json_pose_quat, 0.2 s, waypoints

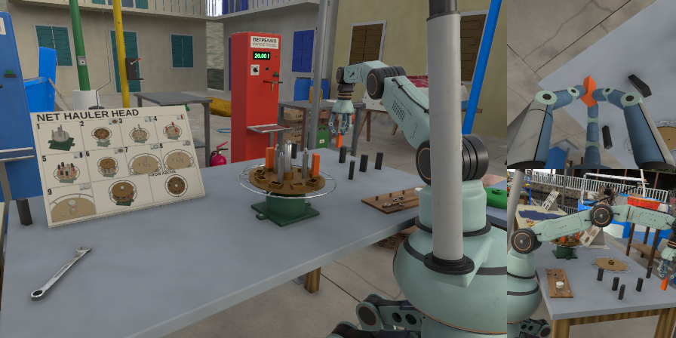R 511 -411 108, 0 0 -100, -29 96 0, 16, tips 0 -19 146, 9 5 142, -15 12 146. Base. Camera -240 896 403, 67 -67 -31, -70 -71 2
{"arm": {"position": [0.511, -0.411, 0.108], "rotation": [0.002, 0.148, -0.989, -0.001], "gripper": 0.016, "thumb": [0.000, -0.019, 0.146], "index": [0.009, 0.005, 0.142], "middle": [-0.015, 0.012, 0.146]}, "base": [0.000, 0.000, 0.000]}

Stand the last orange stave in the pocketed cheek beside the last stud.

{"arm": {"position": [0.503, -0.370, 0.139], "rotation": [0.002, 0.115, -0.993, -0.001], "gripper": 0.001, "thumb": [0.000, -0.010, 0.142], "index": [0.007, 0.004, 0.141], "middle": [-0.008, -0.001, 0.140]}}
